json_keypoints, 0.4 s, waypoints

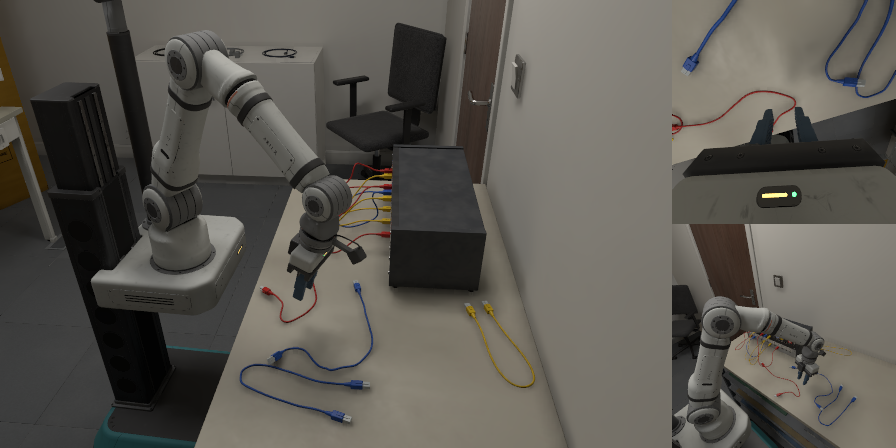R 429 -231 89, -25 7 -97, -28 -96 0, 30. Base. Camera 629 -1067 745, -13 85 -51, 99 15 -1
{"arm": {"points": [459.0, -239.6, 204.7, 436.3, -206.5, 88.8, 422.1, -254.9, 88.7]}, "base": [0.0, 0.0, 0.000]}

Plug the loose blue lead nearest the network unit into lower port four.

{"arm": {"points": [465.5, -199.9, 205.1, 453.9, -176.3, 85.4, 473.0, -223.1, 85.0]}}
